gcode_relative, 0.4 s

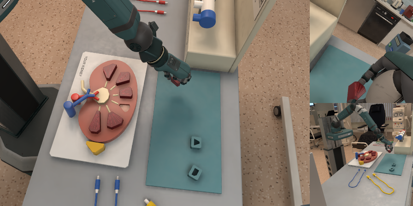R 680 196 937, -1 14 -99, 100 9 1, 17, tips 15 25 124, 15 70 125, 6 43 67. Camera 779 -253 1664, -15 42 -90, 90 44 5

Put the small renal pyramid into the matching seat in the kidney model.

G91 G1 X-53.2 Y-68.0 Z-0.6 A-2.7 B-0.4 C-1.7 S2.0
